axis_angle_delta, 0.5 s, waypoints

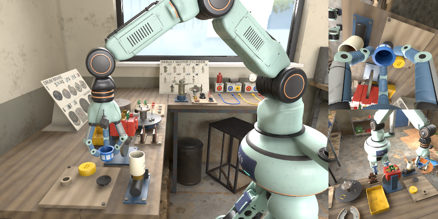R 552 130 164, 1 0 -100, 95 -32 1, 44, tips 0 -28 147, 27 16 147, -26 15 146. Base. Camera 421 731 486, -6 -95 -32, -100 6 0

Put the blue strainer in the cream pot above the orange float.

position: -8.5 -2.3 0.7; rotation: -0.21 0.98 -0.07 0.5; gripper: 2.9; thumb: 0.0 0.3 -0.1; index: -0.4 -0.3 -0.1; middle: 0.3 -0.2 0.0
base: 0.0 0.0 0.0
